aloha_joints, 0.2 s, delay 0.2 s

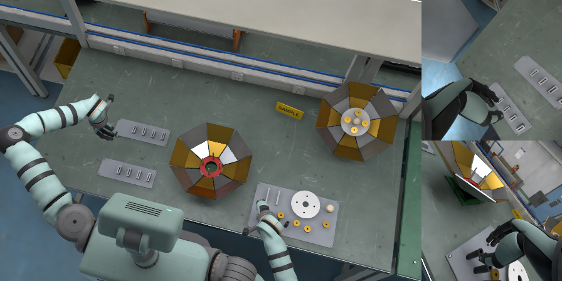R joints -13 44 -11 132 49 -76 39, 320 -272 90, 0 0 -100, 96 27 0, 24, tips 13 22 105, 17 57 106, 4 58 105. L joints 96 80 -111 104 -97 78 -71, 429 321 217, -1 -59 -80, 15 -80 59, 16, tips 13 -25 105, 20 -54 105, 6 -54 106. Torso joints 336. Base. Camera -142 -235 1718, 39 12 -91, 27 -96 -1
[1.670, 1.388, -1.932, 1.810, -1.692, 1.365, -1.231, 0.20, 0.013, -0.025, 0.105, 0.020, -0.054, 0.105, 0.006, -0.054, 0.106, -0.223, 0.772, -0.199, 2.306, 0.862, -1.328, 0.686, 0.29, 0.013, 0.022, 0.105, 0.017, 0.057, 0.106, 0.004, 0.058, 0.105, 0.336, 0.000, 0.000, 0.000]

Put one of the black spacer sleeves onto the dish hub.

[1.670, 1.388, -1.932, 1.811, -1.693, 1.365, -1.231, 0.21, 0.013, -0.025, 0.105, 0.020, -0.053, 0.105, 0.006, -0.054, 0.106, -0.230, 0.753, -0.216, 2.279, 0.826, -1.297, 0.667, 0.28, 0.013, 0.022, 0.105, 0.017, 0.056, 0.106, 0.004, 0.057, 0.105, 0.336, 0.000, 0.000, 0.000]
